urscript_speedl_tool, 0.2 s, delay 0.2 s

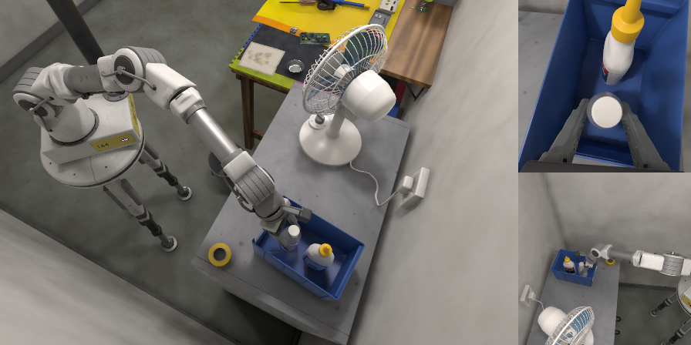R 93 734 181, 39 90 -20, -46 0 -89, 47. Camera 810, 1 89 45, 100 -1 0

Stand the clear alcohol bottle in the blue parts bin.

speedl(in_tool([0.000, 0.000, 0.003, -0.02, 0.01, 0.04]), a=5)
rq_move(38)
